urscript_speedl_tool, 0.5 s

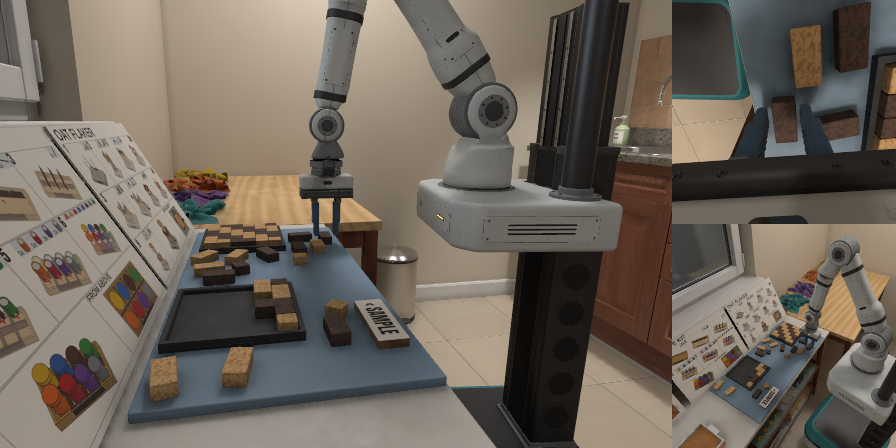R -20 235 931, 0 100 0, -99 0 -17, 31. Camera 278, 0 23 97, 100 -1 0

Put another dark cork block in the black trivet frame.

speedl(in_tool([-0.001, 0.000, 0.010, 0.00, 0.00, 0.00]), a=5)
rq_move(182)
